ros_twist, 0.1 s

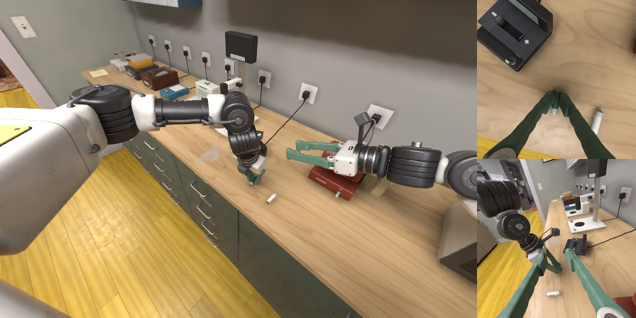R 641 -5 208, 35 87 -35, 92 -40 -7, 40. L 656 115 18, 29 -10 -95, -30 -95 0, 12. Camera 198 26 566, 68 23 -69, 31 -95 0

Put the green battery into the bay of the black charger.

right_twist: {linear: {x: 0.000, y: 0.000, z: 0.000}, angular: {x: 0.00, y: 0.00, z: 0.00}}
right_gripper: {position: 0.000}
left_twist: {linear: {x: 0.012, y: 0.002, z: 0.039}, angular: {x: 0.00, y: 0.00, z: 0.18}}
left_gripper: {position: 0.000}
